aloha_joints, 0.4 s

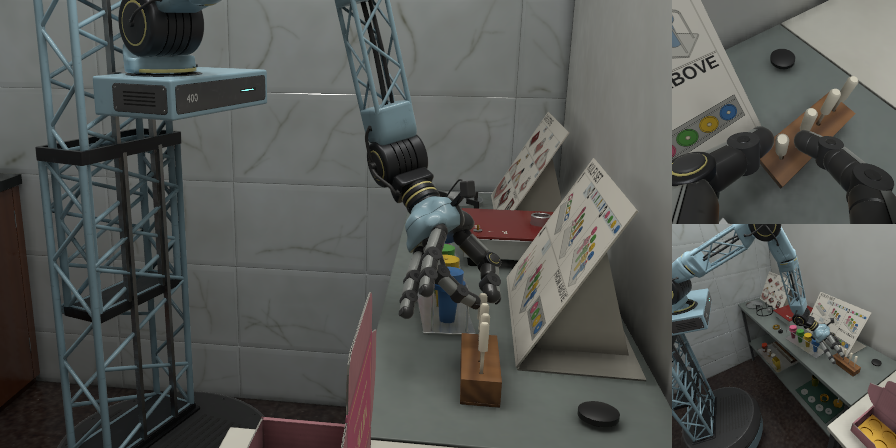R joints 17 60 8 109 27 -41 72, 828 -207 116, 67 -38 -64, -46 -89 4, 18, tips 0 -22 176, 30 125 157, 0 20 178, -30 125 156. Torso joints 676. Camera 1111 -1269 527, -43 86 -27, 89 45 0
[0.291, 1.040, 0.140, 1.894, 0.464, -0.722, 1.250, 0.12, 0.000, -0.022, 0.176, 0.030, 0.125, 0.157, 0.000, 0.020, 0.178, -0.030, 0.125, 0.156, 0.676]

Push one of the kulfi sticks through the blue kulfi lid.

[0.291, 1.040, 0.140, 1.894, 0.464, -0.723, 1.250, 0.00, 0.000, -0.015, 0.176, 0.030, 0.125, 0.156, 0.000, 0.013, 0.178, -0.030, 0.125, 0.157, 0.676]
